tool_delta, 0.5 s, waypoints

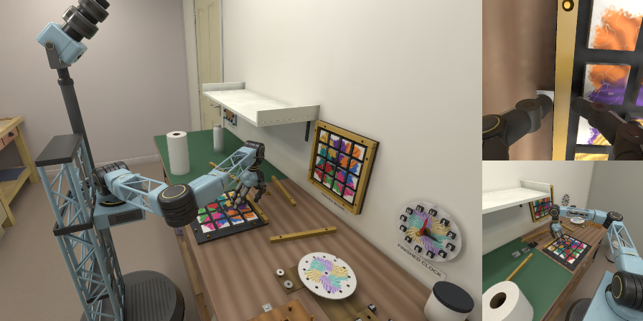R 64 720 1079, 0 100 0, -91 0 -40, 21, tips 0 -24 176, 30 106 171, 0 20 178, -30 95 177. Base. Camera 1734, 0 42 91, 100 -1 0

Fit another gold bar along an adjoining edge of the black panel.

R489464477500500503503t500500500i500513490m500501500r500523486 B500500500
